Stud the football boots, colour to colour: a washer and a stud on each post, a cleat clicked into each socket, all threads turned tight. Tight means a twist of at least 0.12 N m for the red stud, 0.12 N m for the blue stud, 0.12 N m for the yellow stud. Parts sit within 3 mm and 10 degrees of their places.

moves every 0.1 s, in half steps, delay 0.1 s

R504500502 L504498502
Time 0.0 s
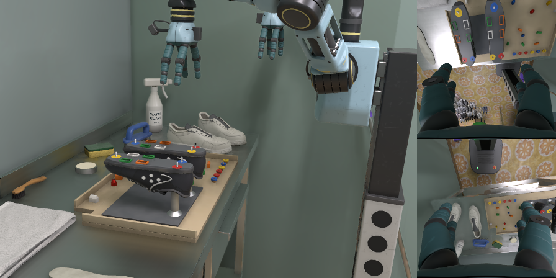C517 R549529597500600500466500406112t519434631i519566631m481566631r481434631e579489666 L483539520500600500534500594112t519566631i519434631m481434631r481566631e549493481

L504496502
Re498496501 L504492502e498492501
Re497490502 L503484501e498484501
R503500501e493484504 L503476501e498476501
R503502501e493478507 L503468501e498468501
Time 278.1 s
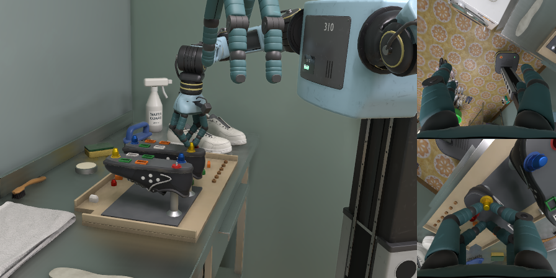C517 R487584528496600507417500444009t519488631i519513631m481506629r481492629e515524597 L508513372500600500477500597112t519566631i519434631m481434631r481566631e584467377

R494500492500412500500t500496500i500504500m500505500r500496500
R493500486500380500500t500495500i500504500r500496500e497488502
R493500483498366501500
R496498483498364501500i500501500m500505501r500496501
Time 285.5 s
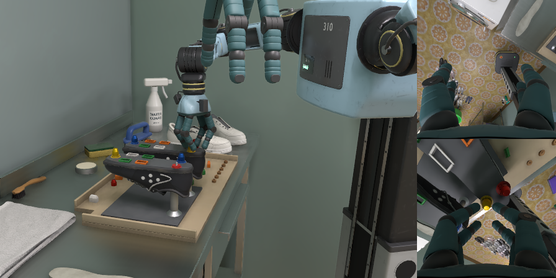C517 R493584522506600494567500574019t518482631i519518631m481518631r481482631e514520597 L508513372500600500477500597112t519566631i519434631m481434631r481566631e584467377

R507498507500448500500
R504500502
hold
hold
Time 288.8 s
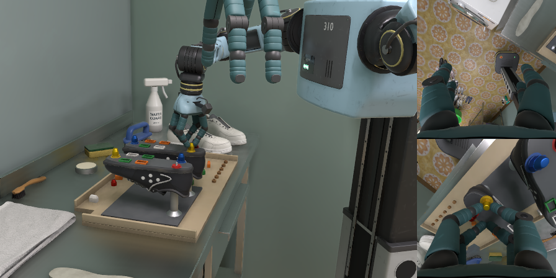C517 R487584529495600507417500444009t518488631i519513631m481506629r481493629e515524597 L508513372500600500477500597112t519566631i519434631m481434631r481566631e584467377

R501504502500502500500
hold
R503502501t500503500i500496499m500499500r500501500
Rt500499500i500501500m500499500r500499500
R502500499500476500500t500498500i500502500m500502500r500498500
R498500494500432500500t500496500i500504500m500504500r500496500
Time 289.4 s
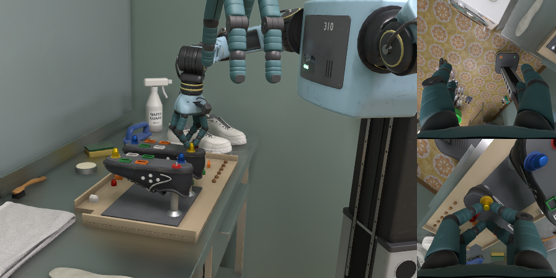C517 R487584528495600507417500444011t518487631i519514631m481507629r481492629e515524597 L508513372500600500477500597112t519566631i519434631m481434631r481566631e584467377

R495500489500394500500m500505500r500496500
R493500486501372502500t500498500i500503500
R495500482501364502500i500501500m500504501r500497501e496490501
R497498481500362500500t500499500m500505501r500496501
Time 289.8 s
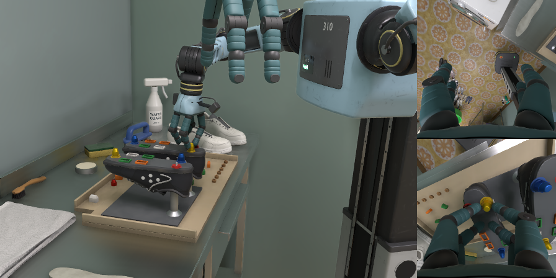C517 R486584526492600503462500408018t518483631i519518631m481511629r481488629e515523597 L508513372500600500477500597112t519566631i519434631m481434631r481566631e584467377

R501498480500362500500m500505501r500496501
R505498482500362500500m500504501r500496501
R510500483498362501500t501499500m500503501
R514500485498362501500r500498501
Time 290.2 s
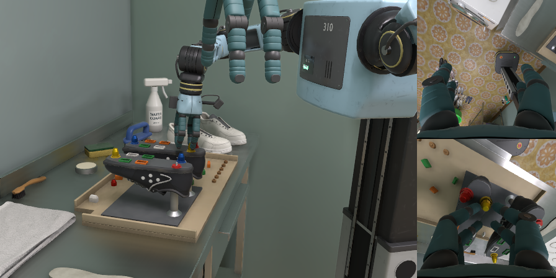C517 R486584523492600497540500408019t518483631i519518631m481516630r481484630e515522597 L508513372500600500477500597112t519566631i519434631m481434631r481566631e584467377

R515498487498362501500
R518498490501362502500
R520498494501360502500e495494496
R521500495500360500500e494490499
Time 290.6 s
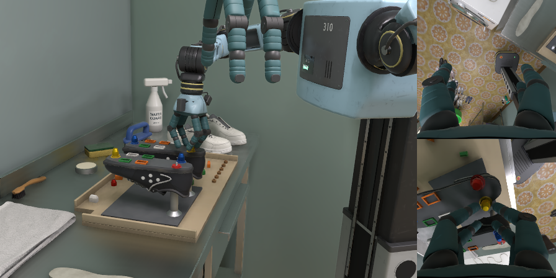C517 R489584521497600492593500464020t519482631i519518631m481517631r481482631e515522597 L508513373500600500477500597112t519566631i519434631m481434631r481566631e584467377

R522500500500362500500
R521500505500362500500
R521498510500362500500
R519498514500360500500
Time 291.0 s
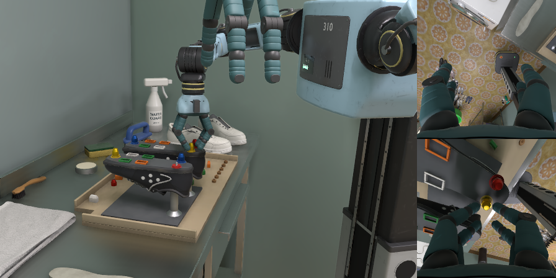C517 R492584520504600492590500543020t519482631i519518631m481517631r481482631e514520597 L508513372500600500477500597112t519566631i519434631m481434631r481566631e584467377

R515498512498384501500
R510500508500428500500
hold
R502500503500490500500
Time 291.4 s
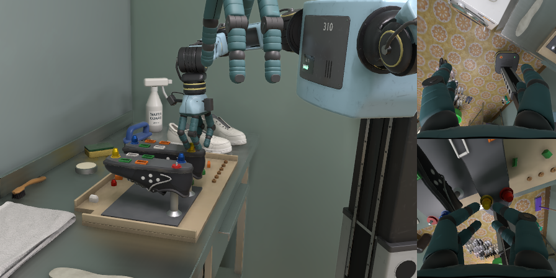C517 R494584522507600495551500586020t519482631i519518631m481517631r481482631e514520597 L508513373500600500477500597112t519566631i519434631m481434631r481566631e584467377

hold
hold
hold
R501498502t500505500i500496500m500496500r500505500
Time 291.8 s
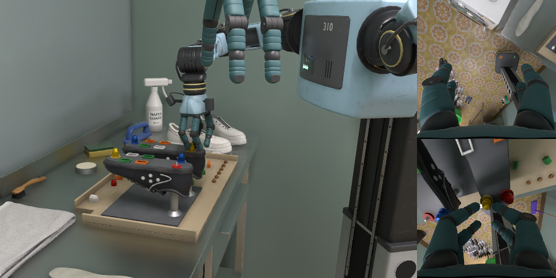C517 R494584522508600495549500587020t519482631i519518631m481517631r481482631e514520597 L508513372500600500477500597112t519566631i519434631m481434631r481566631e584467377

R499498503
Rt500505500i500496500m500496500r500505500
Rt500501500i500499500m500500501r500501500
R501502502t500505498i500492498m500493498r500508497
R500504500500508500500t500507498i500491497m500492497r500509497
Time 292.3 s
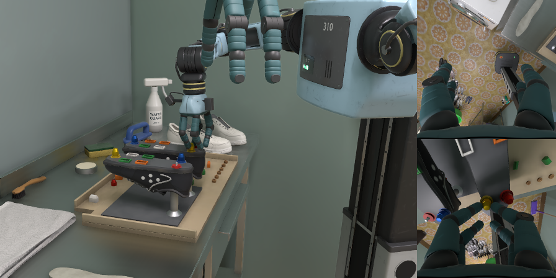C517 R494584522508600495549500587013t519486631i519515631m481514631r481487631e514520597 L508513372500600500477500597112t519566631i519434631m481434631r481566631e584467377

R497504495500544500500t500506498
R492504491500586500500
R487504492500620500500r500502499
R484504491500634500500e500502500
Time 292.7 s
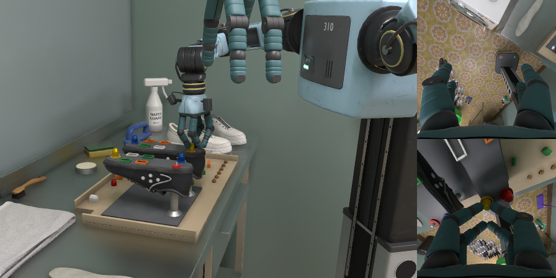C517 R493584521506600494572500569009t519488631i519513631m481508629r481494629e514521597 L508513372500600500477500597112t519566631i519434631m481434631r481566631e584467377

R482504495500638500500e499496503
R482504498497640499500e502498503
R481504503497640499500i500492497
R481502508497640499500
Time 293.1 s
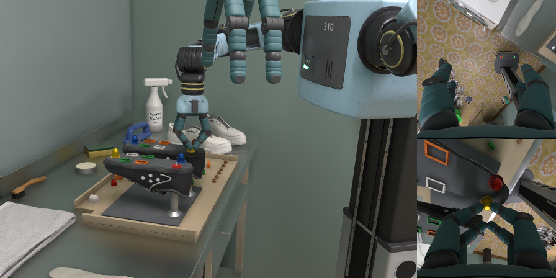C517 R490584520499600491600500498009t519488631i519514631m481508629r481494629e514521597 L508514372500600500477500597112t519566631i519434631m481434631r481566631e584467377

R483504511500640500500
R486504515500640500500
R490504517500640500500
R492504520498640501500
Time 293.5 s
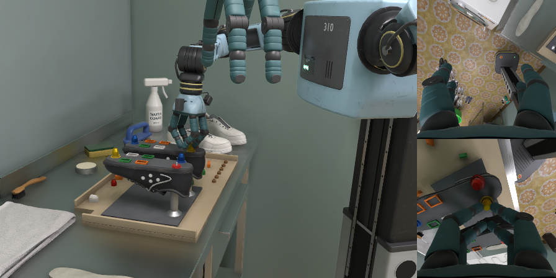C517 R486584522494600494568500427009t519488631i519513630m481508629r481494629e515522597 L508513372500600500477500597112t519566631i519434631m481434631r481566631e584467377

R495502521498640501500
R500502522498640501500
R503504522500640500500e499504498
R507504522500640500500e498502497
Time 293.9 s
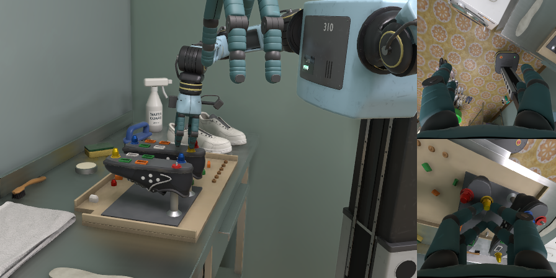C517 R485584525491600500494500400009t519488631i519513630m481508629r481494629e515523597 L508513372500600500477500597112t519566631i519434631m481434631r481566631e584467377

R511504519500640500500e498504497
R514504517500634500500e499504498
R512504511500596500500
R507502507500554500500
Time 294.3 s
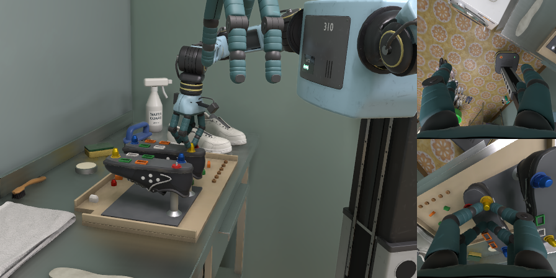C517 R487584528494600506426500433009t519488631i519513630m481508629r481494629e515523597 L508513372500600500477500597112t519566631i519434631m481434631r481566631e584467377

hold
hold
hold
hold
